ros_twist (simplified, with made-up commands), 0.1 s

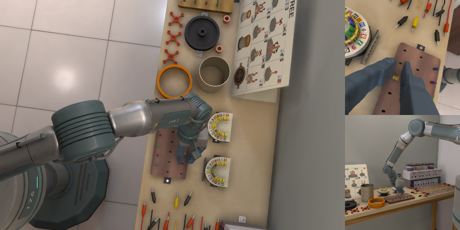R 604 164 41, -3 -52 -85, -99 -8 9, 15. Base. Camera 559 135 1301, 0 13 -99, 99 13 1

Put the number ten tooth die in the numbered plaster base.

twist: {linear: {x: -0.002, y: 0.006, z: 0.046}, angular: {x: -0.23, y: 0.06, z: -0.04}}
gripper: {position: 0.015}
cmd_vel: {linear: {x: 0.000, y: 0.000}, angular: {z: 0.00}}
